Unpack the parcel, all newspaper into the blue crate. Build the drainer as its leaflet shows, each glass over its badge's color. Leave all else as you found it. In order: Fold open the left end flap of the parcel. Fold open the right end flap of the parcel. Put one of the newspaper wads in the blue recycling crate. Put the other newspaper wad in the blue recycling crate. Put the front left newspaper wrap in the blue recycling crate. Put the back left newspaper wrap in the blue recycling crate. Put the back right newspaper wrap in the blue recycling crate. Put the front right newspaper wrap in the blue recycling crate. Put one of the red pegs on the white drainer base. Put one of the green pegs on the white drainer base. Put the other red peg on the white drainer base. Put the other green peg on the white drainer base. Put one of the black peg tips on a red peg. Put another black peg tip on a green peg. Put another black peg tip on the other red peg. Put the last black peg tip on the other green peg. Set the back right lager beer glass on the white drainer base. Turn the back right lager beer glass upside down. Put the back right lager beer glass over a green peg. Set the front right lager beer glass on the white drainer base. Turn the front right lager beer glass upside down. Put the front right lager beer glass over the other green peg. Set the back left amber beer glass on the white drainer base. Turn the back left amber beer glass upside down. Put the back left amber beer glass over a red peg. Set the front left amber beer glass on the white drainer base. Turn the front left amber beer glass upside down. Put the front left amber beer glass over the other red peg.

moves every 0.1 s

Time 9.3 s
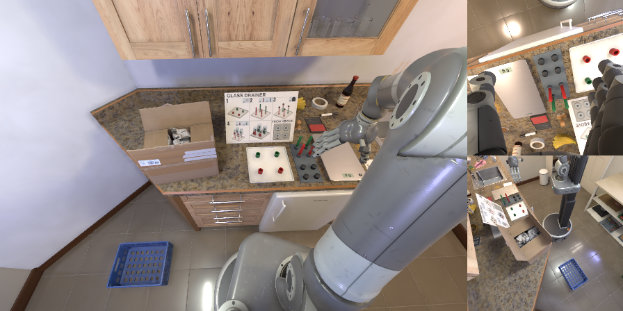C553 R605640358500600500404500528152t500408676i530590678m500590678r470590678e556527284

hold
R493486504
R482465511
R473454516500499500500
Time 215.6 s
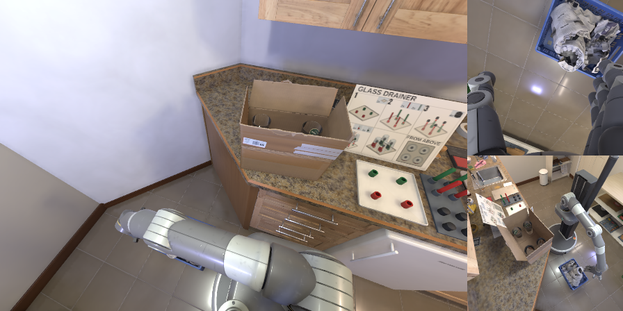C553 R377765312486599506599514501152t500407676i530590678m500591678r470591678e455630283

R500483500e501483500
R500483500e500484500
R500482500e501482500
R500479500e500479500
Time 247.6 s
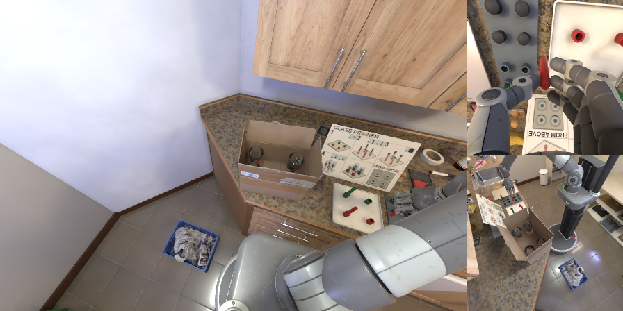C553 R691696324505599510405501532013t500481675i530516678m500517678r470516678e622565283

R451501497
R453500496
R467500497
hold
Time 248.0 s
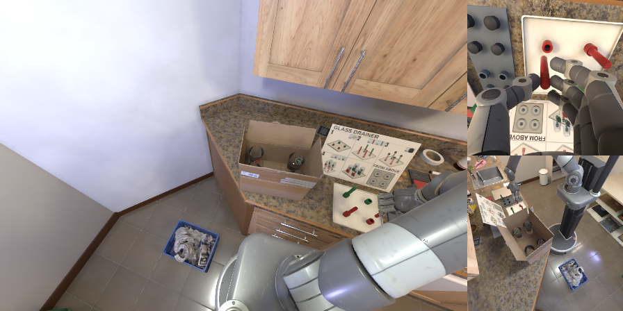C553 R675696322505599510405501532013t500481675i530516678m500517678r470516678e614555283

hold
hold
R495505493
R490511487
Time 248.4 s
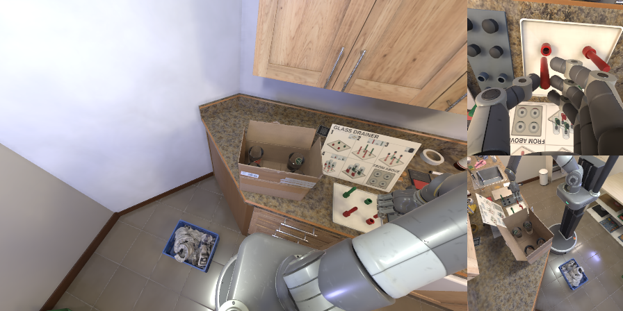C553 R673697320504599510405500532013t500481675i530516678m500517678r470516678e613555282

R493513490
R498513497
R500514501
R500514501
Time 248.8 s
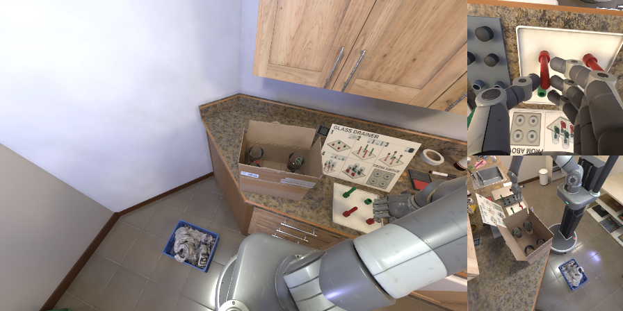C553 R672704319503599510405500532013t500481675i530516678m500517678r470516678e616557282

R500512500
R500511500
R500508500
hold
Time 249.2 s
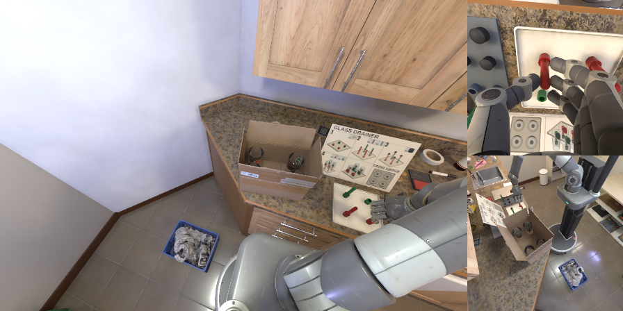C553 R672708319504599510405500532013t500481675i530516678m500517678r470516678e618560283

hold
Rt500501500m500498500
Rm500499500
Rt500499500i500501500m500501500r500501500
Rt500498500i500503500m500502500r500503500
Rt500496500i500504500m500504500r500504500
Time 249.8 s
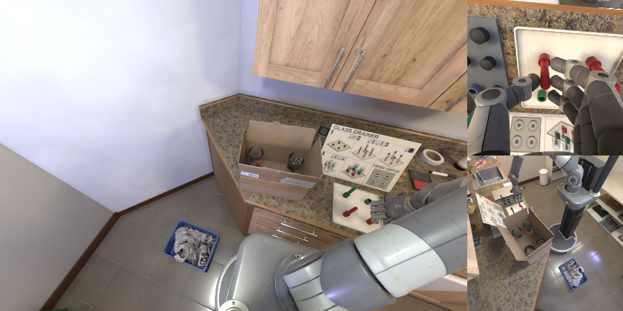C553 R672708319504599510405500532015t500480675i530516678m500518678r470517678e618560283

Rt500495500i500505500m500505500r500505500
Rt500492500i500509500m500508500r500509500
Ri500508500m500507500r500508500
hold
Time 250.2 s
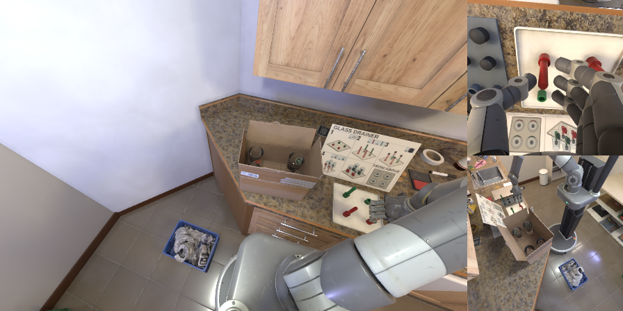C553 R672708319504599510405500532029t500473675i530525678m500525678r470525678e618560283

hold
R500497500
R501481501
R504466502
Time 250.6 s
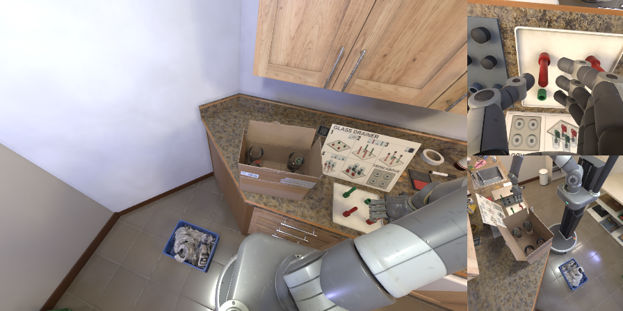C553 R672704319504599510405500532033t500471675i530527678m500527678r470527678e616558282

R517470506501500500500
R531484511502500499500
R541496514503500499500e514518503
R545500515503500500500
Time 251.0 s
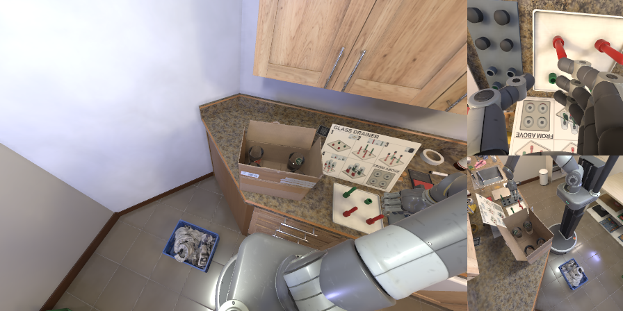C553 R684696323505599512405501532033t500471675i530527678m500528678r470527678e617559281

R544499516503500499500
R544499516503500498500
R545500516503500498500
R545500516503500498500
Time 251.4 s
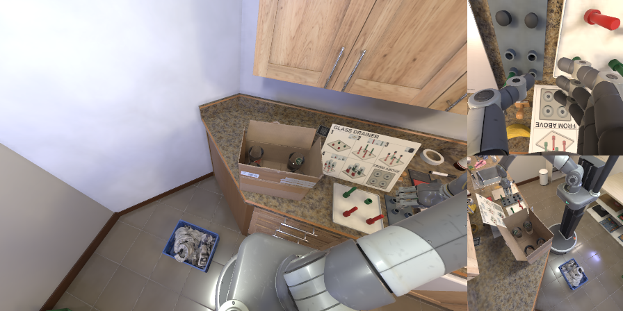C553 R704695331505599516405500532033t500471675i530527678m500528678r470527678e627573283

R544500515504500498500
R541500514
R535500512503500498500
R528500511
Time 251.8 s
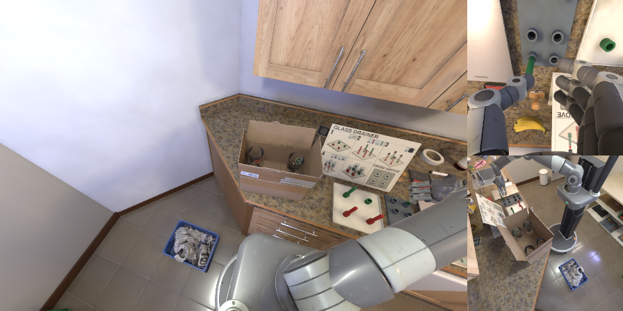C553 R722695337506598520405500532033t500471675i530527678m500528678r470527678e633591285

R525499508502501498500
R521499507502501499500
R512500504
R504501502
